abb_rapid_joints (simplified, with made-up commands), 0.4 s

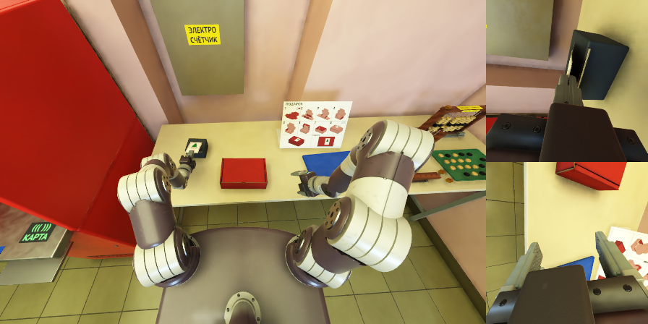R joints 30 8 51 114 -64 -30 -80, 383 -260 172, 50 23 -83, 76 35 55, 82. L joints 21 59 53 55 -24 -69 -85, 619 307 104, 98 -4 -18, -18 0 -98, 0. Torso joints 791. Base. Head 0 54. Camera 16 0 857, 58 0 -81, 0 -100 0
T_ROB_R: MoveAbsJ [30.2,7.9,51.1,114.4,-63.5,-30.2,-79.8], v10, fine, tool0;
T_ROB_R: g_MoveTo 82.4;
T_ROB_L: MoveAbsJ [20.5,59.4,53.1,55.4,-24.1,-68.9,-84.8], v10, fine, tool0;
T_ROB_L: g_MoveTo 0.4;
Set_torso [790.8];
Set_base [0.0,0.0,0.0];
Set_head [0.0,54.4];

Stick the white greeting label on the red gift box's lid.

T_ROB_R: MoveAbsJ [30.1,8.0,51.1,114.3,-63.5,-30.1,-79.7], v10, fine, tool0;
T_ROB_L: MoveAbsJ [21.4,52.0,56.9,61.0,-24.5,-72.4,-85.6], v100, fine, tool0;
T_ROB_L: g_MoveTo 3.4;
Set_base [-0.1,-0.2,0.0];
